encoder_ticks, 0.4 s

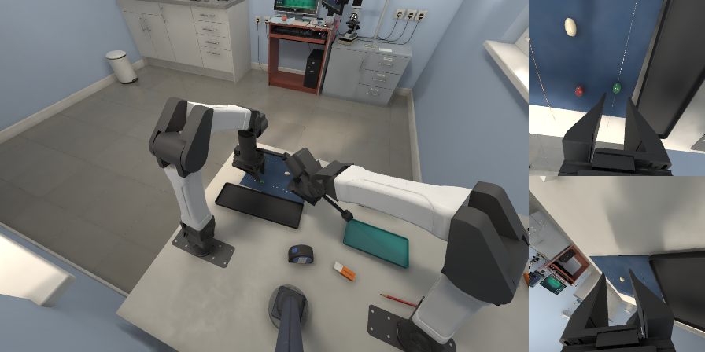R joints 61 17 101 33 117 -24, 340 16 86, 61 16 -78, -79 25 -56, 39. L joints 5 9 112 60 90 95, 360 227 50, 0 0 -100, -100 1 0, 35. Camera -89 29 641, 59 24 -77, 38 -93 0
2744,2238,3200,2422,3378,1772,39,2110,2147,3317,2726,3071,3127,35

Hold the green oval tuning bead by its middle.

2744,2238,3200,2422,3378,1772,39,2110,2158,3336,2701,3069,3127,35
